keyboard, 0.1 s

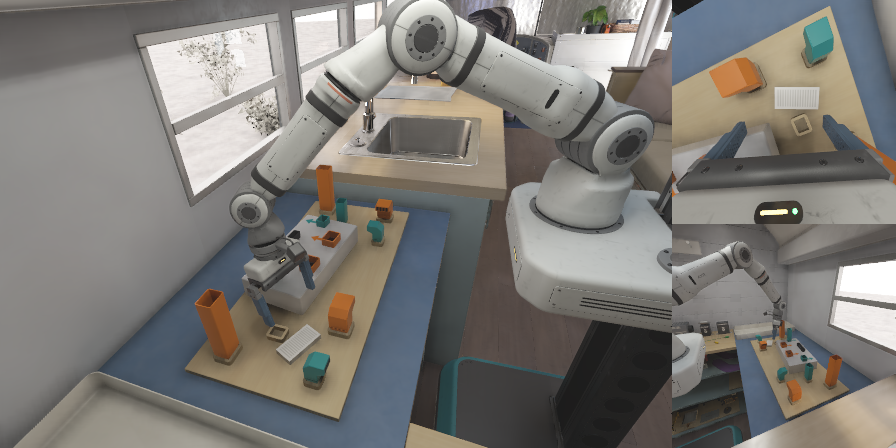R -127 525 524, 18 98 -11, -62 3 -79, 110. Camera 628, -3 55 84, 100 6 0

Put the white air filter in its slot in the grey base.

> a2 f5 s5 k2 e2 l2
